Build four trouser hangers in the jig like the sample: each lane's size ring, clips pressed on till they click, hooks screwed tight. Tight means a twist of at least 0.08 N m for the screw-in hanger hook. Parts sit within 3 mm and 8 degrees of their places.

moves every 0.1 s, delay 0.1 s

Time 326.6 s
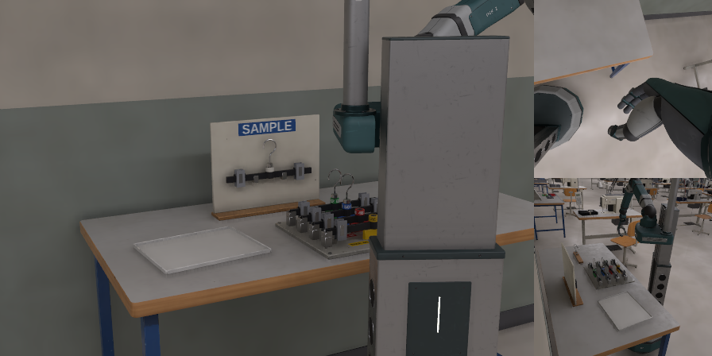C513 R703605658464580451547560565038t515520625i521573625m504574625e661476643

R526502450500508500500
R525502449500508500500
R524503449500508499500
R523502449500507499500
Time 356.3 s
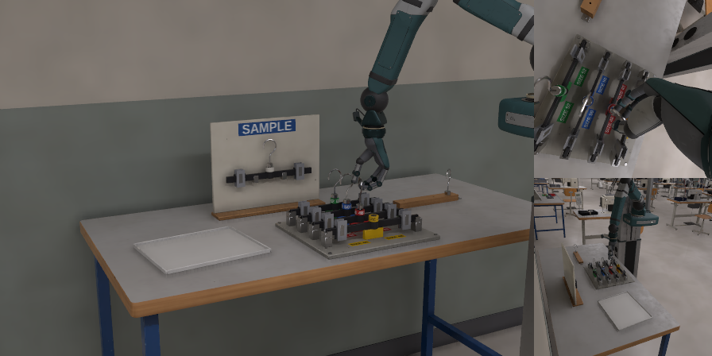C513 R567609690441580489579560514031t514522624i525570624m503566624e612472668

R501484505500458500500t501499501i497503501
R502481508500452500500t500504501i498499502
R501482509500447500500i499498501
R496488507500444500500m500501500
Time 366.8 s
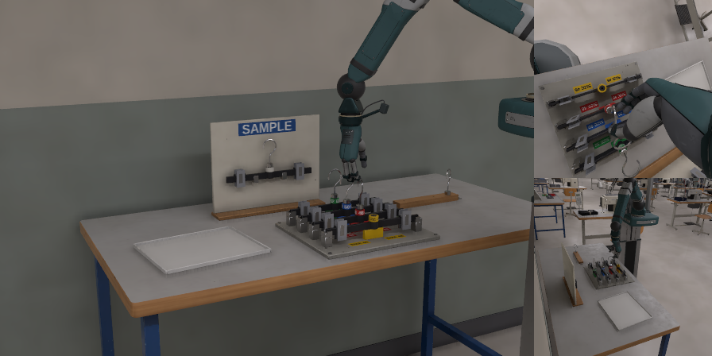C513 R567600688523580555468560427035t515522625i521572626m504572626e610469660

R510501500500443499500
R509503502500443499500
R509509505500444500500
R508513507500447500500
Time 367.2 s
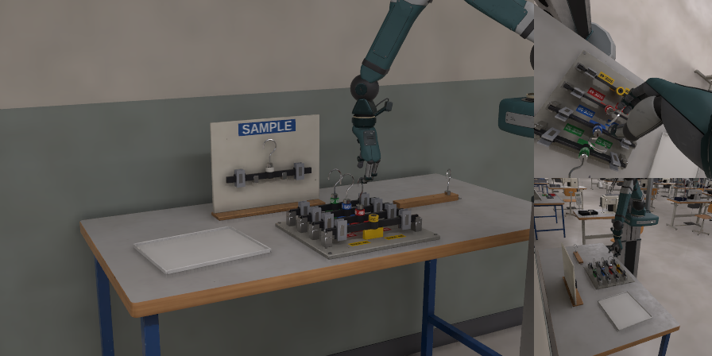C513 R569601688473580554535560428035t515522625i521572626m504572626e612467661

R505512506500462500500
R502508505500479500500
R500504503500490500500
hold
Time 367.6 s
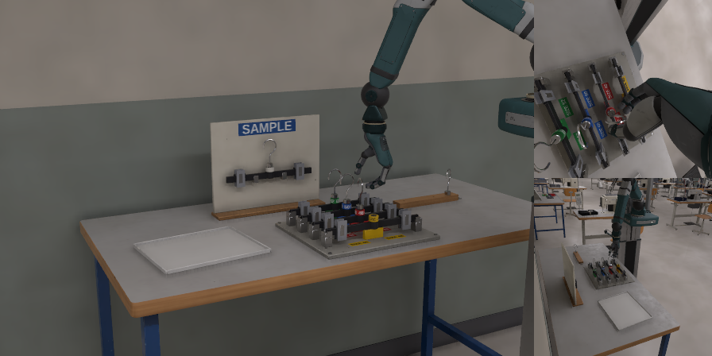C513 R570606690451580535565560453035t515522625i521572626m504572626e612468664

hold
R496504502t500507500i500494500m500494500
R493507505500501500500
R491507506t500507500i500494500m500494500
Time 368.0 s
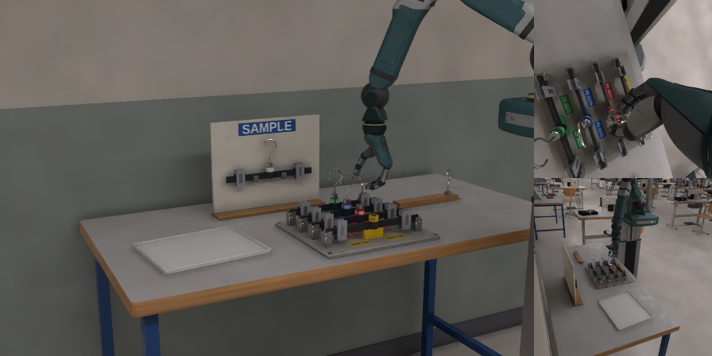C513 R569607690451580535565560454029t515525625i521569626m504569626e611470664

R491504506t500506500i500494500m500494500
R494502504t500505500i500494500m500494500
R497502502t500505500i500494500m500494500
R499502501t500505500i500494500m500494500
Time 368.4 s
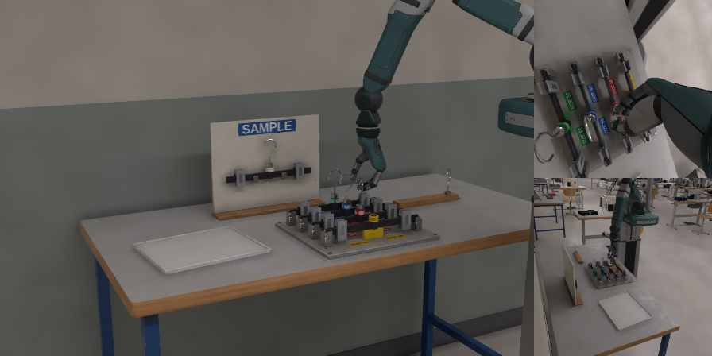C513 R566609693451580535565560454014t515532625i521561626m504562626e609473665

R500501500t500505500i500493500m500494500
R500501499t500505499i500493499m500494499
R501501497500501500500t500506499i500494499m500494499
R501501497500506500500t500504499m500498499
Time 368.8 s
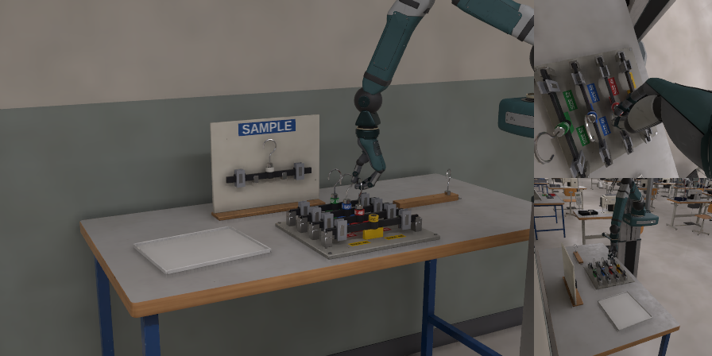C513 R566609692451580535565560454002t515537625i521554626m504554626e609473665

R501501497500514500500t501511496i499492497m500498499
R501501497500531500500t502519493i499488495m500497498
R500501498500548500500t503520492i499487494m500496498
R500501499500556500500t503516494i499489495
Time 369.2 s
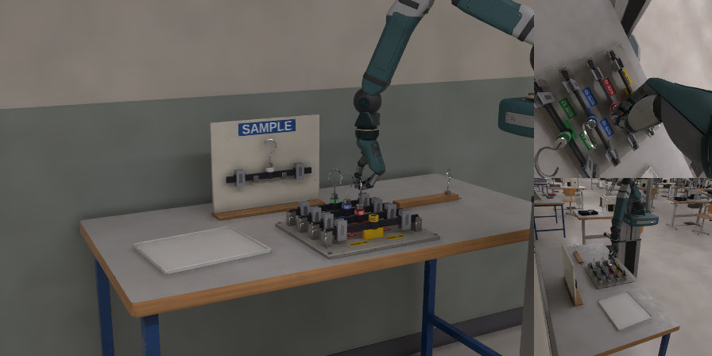C513 R567610692466580550545560434000t515542623i521551625m504551624e608474664

R500500499500558500500t503515493i498488494m500497498
R500500499500558500500
R499500499500557500500i499487494m500496498
R498500499500558500500t504515494i501487495
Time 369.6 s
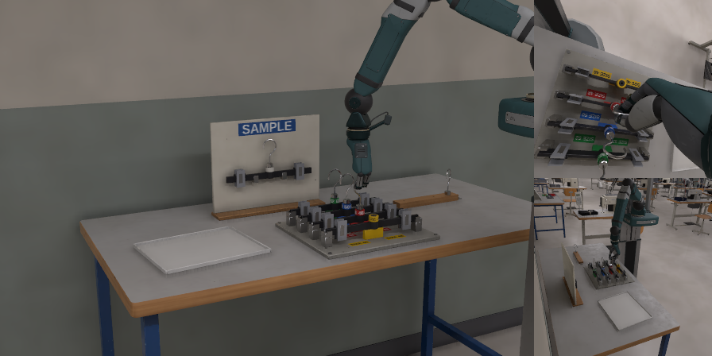C513 R569610691516580558479560423000t513544622i519551625m504551623e606477665

R498500500500558500500
R499500500500558500500
R499500500500558500500
R498500500500558500500
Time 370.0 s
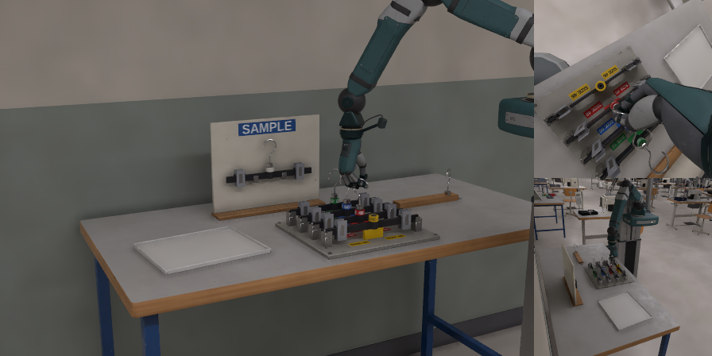C513 R569610690555580525428561466000t514545622i523550625m504550623e606479668

R499500501500558500500
R499500501500557500500
R499501501501557500500
R500501501501558500500
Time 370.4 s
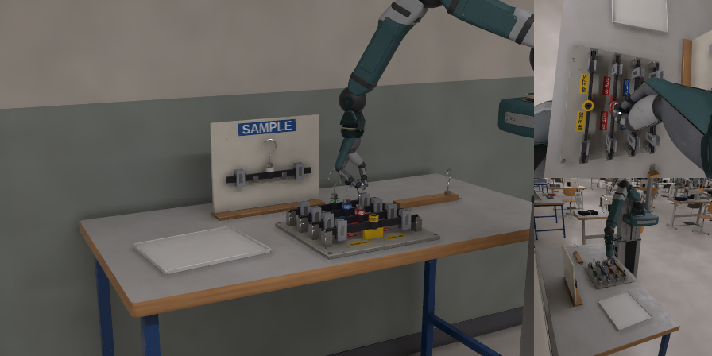C513 R569610689555579475428561533000t514545622i523550625m504550623e608479671

R500501501501558500500
R500501502501558500500
R501501502500556500500
R502501501500546500500t503515494
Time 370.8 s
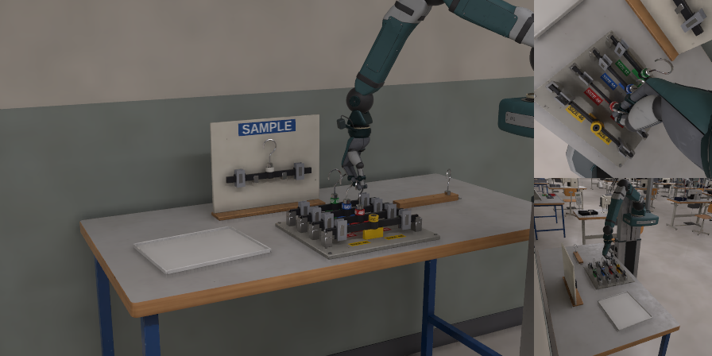C513 R567610688516580442479560577000t514545622i523549625m504550623e610477672

R502501500500535500500
R502501500500526500500
R502500500500518500500t503516493i497489495m500497499
R502500500500510500500
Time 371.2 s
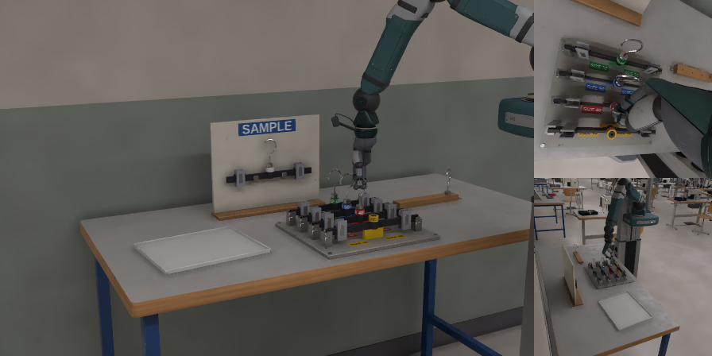C513 R566611688487580441517560578000t514544623i523548624m504549623e611475672

hold
R502501500m500496498
hold
R502501500499499499500
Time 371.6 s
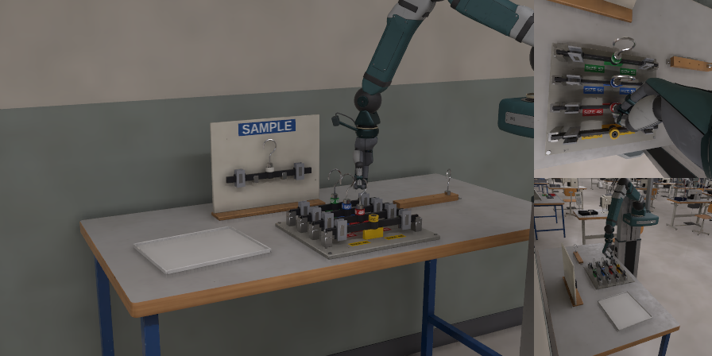C513 R566610688484580442520560577000t513543623i522548624m504549624e611475672

R502501500499489499500t503508496i499498498m500503500
R501502501500479500500t502491500i500512501m500513501
R501501501500476500500t502479502i500520502m500518502
R501500501500477500500t501477502i500517501m500522502
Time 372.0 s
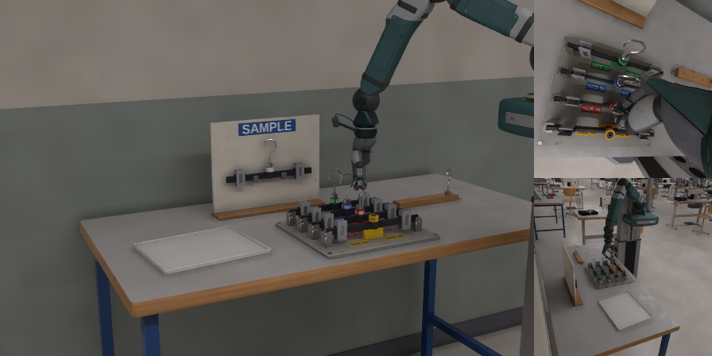C513 R567611688499580440501560580008t515535623i522559625m505558623e610476672

R500499501500480500500t500485501i499514500m499519502
R500499500500484499500m499518502
R501498500500486499500m499517503
R501496501500487500500m499516503
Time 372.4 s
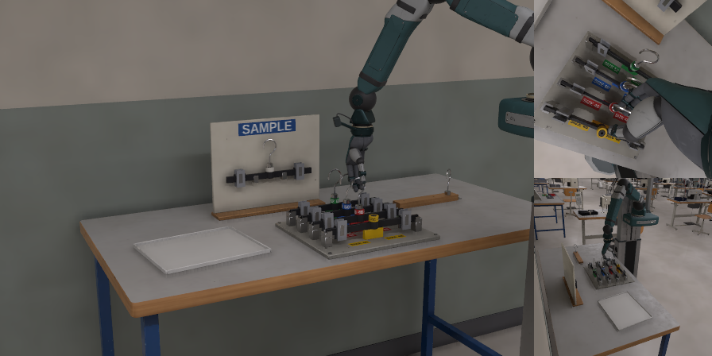C513 R567609688515580442481560578035t515521624i521573625m505569623e610477672

R500492502500490500500m498516503
R500485503500493500500
R501473504500496500500m499505501
R505467506500497500500m501493500
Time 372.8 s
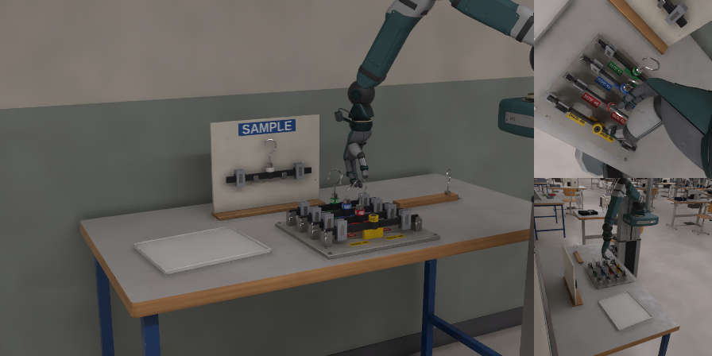C513 R567603690521580443473560575043t515520624i521573625m503583626e613472671

R518480519500496500500m501491499
R531497532500494500500m501493499
R536505539499493499500
R537507539499493499500
